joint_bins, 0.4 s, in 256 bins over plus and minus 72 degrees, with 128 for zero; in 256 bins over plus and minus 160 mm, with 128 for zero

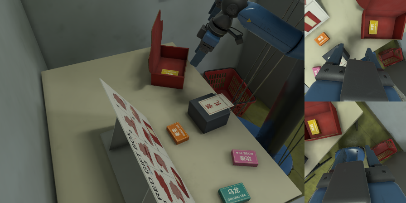R joints -5 -29 137 -1 -89 5, 324 -200 1009, 34 0 -94, 0 -100 0, 61. L joints -11 -21 134 -2 -91 2, 367 167 1019, 38 -4 -93, -14 -99 -2, 70. Torso joints 824. Base. Camera 379 922 1537, 14 -68 -72, -98 -21 0

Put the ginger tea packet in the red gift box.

127 127 129 128 128 129 164 174 134 108 150 129 55 198 128 128 128 128
